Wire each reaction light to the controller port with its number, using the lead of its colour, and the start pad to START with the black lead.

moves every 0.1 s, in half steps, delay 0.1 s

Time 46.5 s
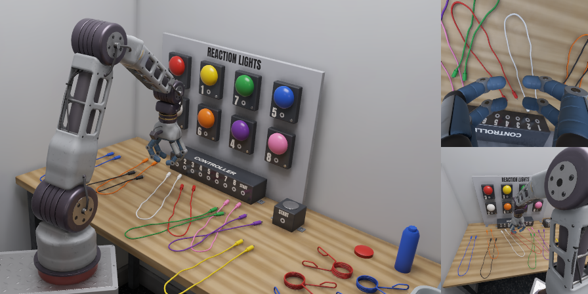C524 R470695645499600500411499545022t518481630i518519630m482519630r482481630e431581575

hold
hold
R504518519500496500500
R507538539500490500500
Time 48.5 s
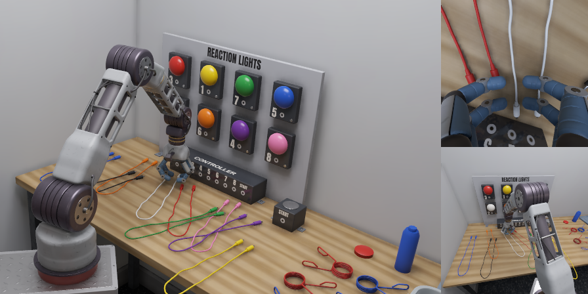C524 R478727679500600500403500525022t518481630i518519630m482519630r482481630e446606612

R510524538
R506524519
R509518504
R514510497
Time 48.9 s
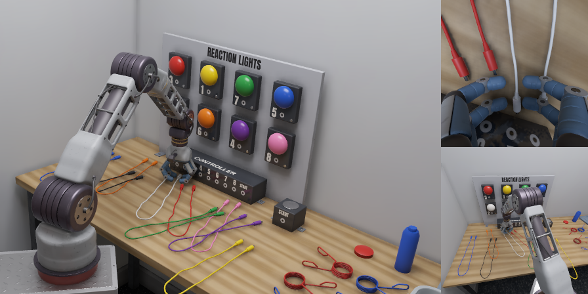C524 R480732684500600500403500525022t518481630i518519630m482519630r482481630e448611617

R507510497
R497514501
hold
hold
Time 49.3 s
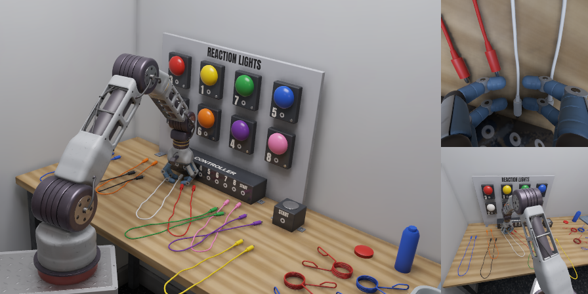C524 R480733684500600500403500525021t518481630i518519630m482519630r482481630e449612617

Rt500502501i500499501m500499501r500501501
Rt500505501i500496501m500496501r500504501
hold
Rt500504500i500496500m500495500r500505500
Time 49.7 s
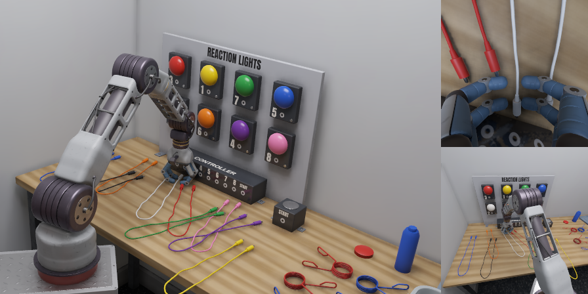C524 R480733684500600500403500525015t518485630i518516630m482516630r482483630e449612617

Rt500503500i500496500m500495500r500505500
Ri500496500m500495500r500505500
Rt500502501i500496501m500499501r500505501
Rt500503501i500496501m500501501r500499501
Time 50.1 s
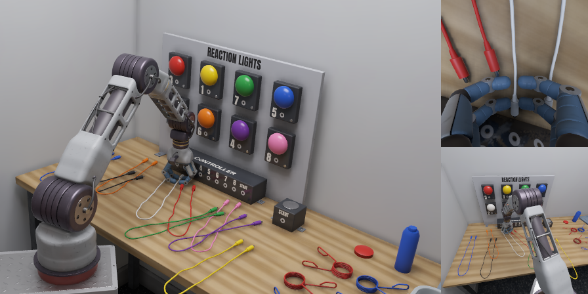C524 R480733684500600500403500525007t518488630i518512630m482513630r482487631e449612617

Rt500503500i500496500m500501500r500499500
Rt500504500i500495500
hold
Rt500503501i500496501
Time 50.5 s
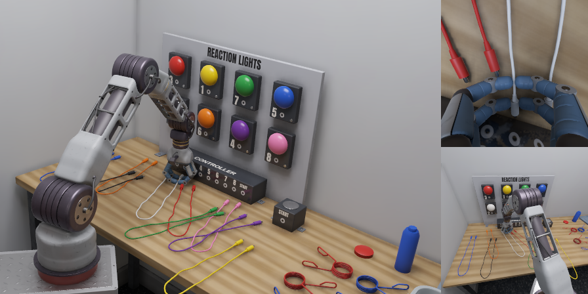C524 R480733684500600500403500525000t518492630i518508630m482514630r482486630e449612617

Rt500503500i500495500
Rt500504500i500495500
Rt500503497i500494496m500494497r500506497
Rt500511492i500482487m500482489r500519489
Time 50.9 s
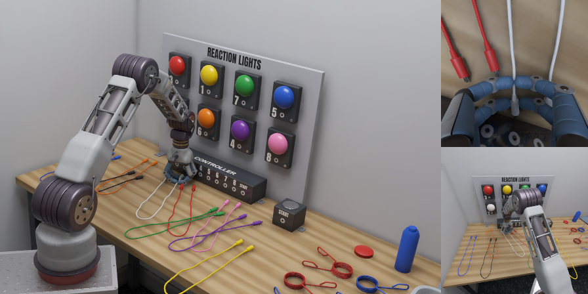C524 R480733684500600500403500525000t518492631i518508631m482514630r482486631e449612617

Rt500518485i500472476m500472479r500528478
Rt500520484i500470474m500471477r500529476
R498502499r500529477
R498486499500508500500m500472479
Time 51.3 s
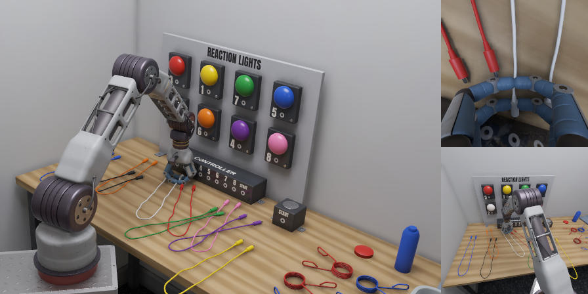C524 R480734684500600500403500526000t518495628i518504628m482510628r482489628e449612617

R495466497500516500500t500518486i500473477
R485454490500522500500
R475458483500528500500
R469468481500532500500
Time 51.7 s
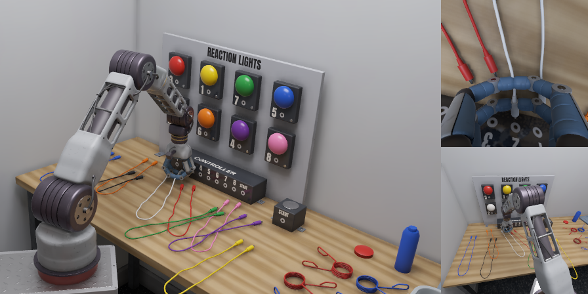C524 R477726682500600500408500540000t518495628i518504628m482511628r482489628e446607613

R468480483500532500500
R473492496500528500500
R483502510500522500500
R493514517499518502500
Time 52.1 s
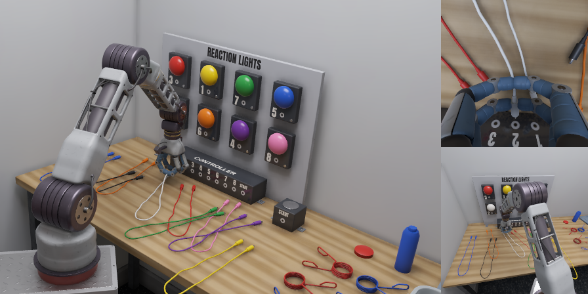C524 R472724681501600500418501558000t518495629i518504628m482511628r482489628e442604612

R503520517502514501500
R505516511502508501500
hold
hold
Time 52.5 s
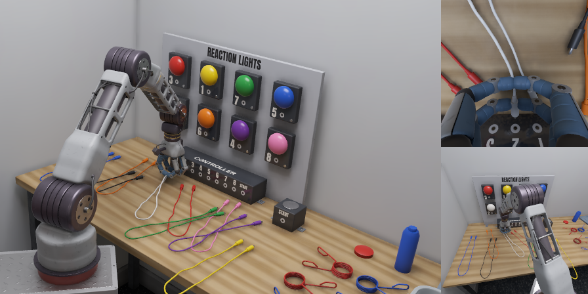C524 R472726684500600500422500563000t518495629i518504628m482511628r482489628e443607614

R500500500
R502502501
R509502511
R517502521500502500500
R520502524
R517502521
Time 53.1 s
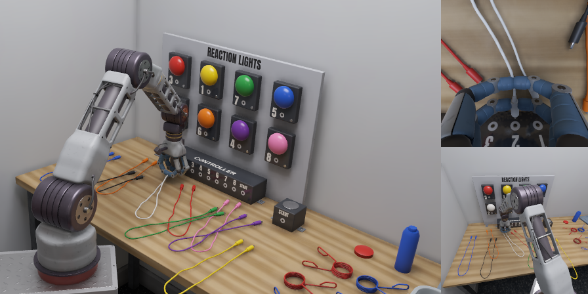C524 R474727686500600500423500564000t518495629i518504628m482511628r482489628e445609616

R513500516
R510502514
R511500512
R511500515
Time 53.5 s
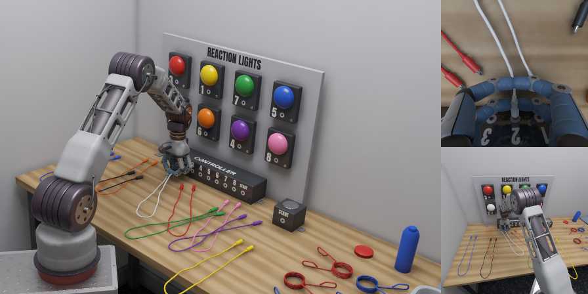C524 R477727689500600500423500564000t518495629i518504628m482510628r482489628e446611618

R515500517
R515500520
R513498516i500472476r500529478
R509500511
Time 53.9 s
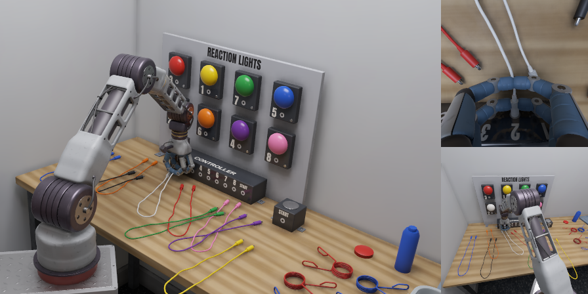C524 R478727691500600500423500564000t518495629i518504629m482510628r482489628e447613619

R502500504
R495500497
R496502495
hold
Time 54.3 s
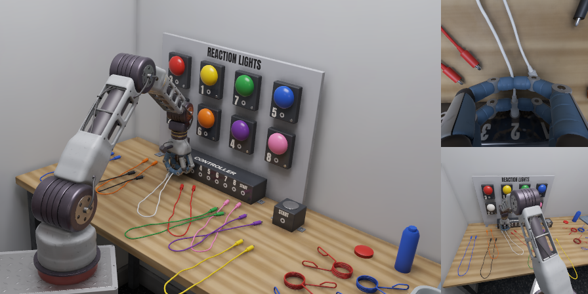C524 R478727691500600501423500564000t518495629i518504629m482510628r482489628e447612618

Rm500471478
hold
Ri500473476m500472479
R503502502t500512491i500481485m500479486r500522486
R505502506t500498499i500499497m500495497r500506497
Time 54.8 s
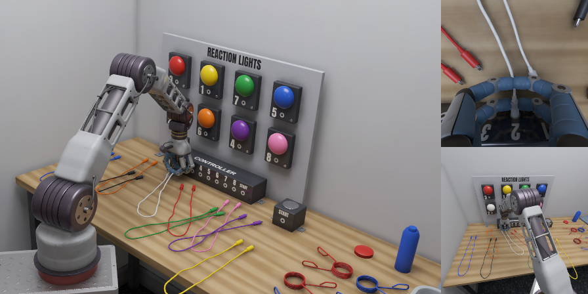C524 R478727691500600500423500564000t518495629i518504629m482511628r482489629e447612618

Rt500487503i500513502m500507502r500494502
R502498504t500486503i500516502m500509503r500492502
R499478494500494500500t500487502i500515502m500509503r500492502
R495458479498486499500t500496500i500507501r500495501
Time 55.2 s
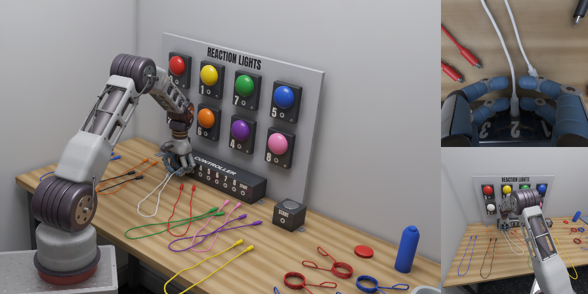C524 R478726691500600500423500563018t518482631i518516630m482517630r482483630e447612618

R498454457500476500500i500501500m500501500r500499500
R501466438500468500500
R507482422500464500500
R509496416498464499500t500501500
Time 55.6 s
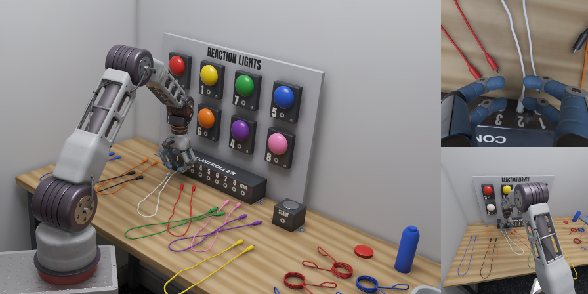C524 R478718679500600501411500545023t518480631i518520631m482520631r482481631e445602608

R513504414498464499500
R513506417498464499500
R514516420499464502500
R512526426499464502500
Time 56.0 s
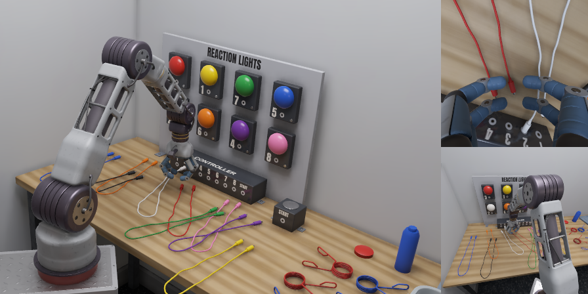C524 R481720661500600501402500520022t518481631i518520631m482519631r482481631e445596599

R511536445498472499500
R507536468498482499500
R503524485
R501508496500498500500
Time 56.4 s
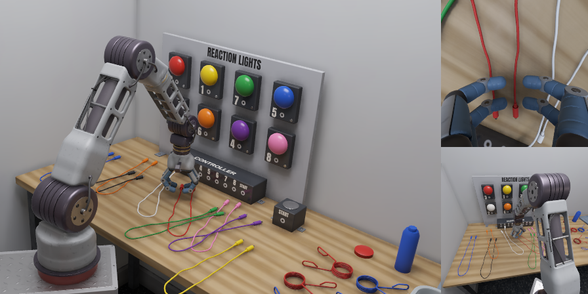C524 R483726653500600500400500505022t518481631i518520631m482519631r482481631e448596597

hold
hold
R499502516
R498506535
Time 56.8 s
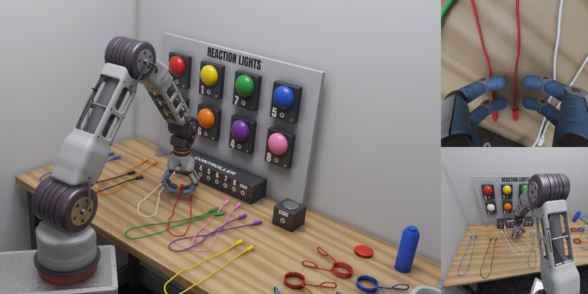C524 R483726654500600500400500505022t518481631i518520631m482519631r482481631e448596598

R497512547
R499516548
R499522533
R498524518
